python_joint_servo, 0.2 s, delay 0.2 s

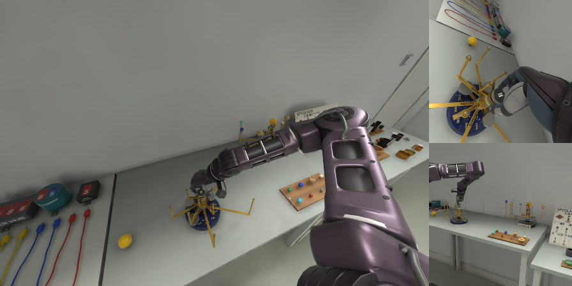R joints 106 52 -129 124 61 -30 35, 429 -105 153, -1 -1 -100, 63 78 -1, 22, tips 12 16 105, 13 64 106, 6 37 56, -8 34 50, -18 33 46. Torso joints 702. Base. Camera 130 -36 635, 72 -29 -63, -38 -93 0
arm.servo_j([1.857, 0.910, -2.254, 2.166, 1.068, -0.524, 0.613])
arm.gripper.move(0.022)
arm.move_thumb(0.012, 0.016, 0.105)
arm.move_index(0.013, 0.064, 0.106)
arm.move_middle(0.006, 0.037, 0.056)
arm.move_ring(-0.008, 0.034, 0.050)
arm.move_little(-0.018, 0.033, 0.046)
torso.move(0.702)
base.move(0.000, 0.000, 0.000)

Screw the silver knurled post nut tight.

arm.servo_j([1.810, 0.888, -2.189, 1.973, 1.911, -0.533, -0.577])
arm.move_thumb(0.012, 0.015, 0.105)
arm.move_index(0.012, 0.063, 0.106)
arm.move_middle(0.006, 0.037, 0.062)
arm.move_ring(-0.008, 0.033, 0.054)
arm.move_little(-0.018, 0.033, 0.048)
torso.move(0.703)
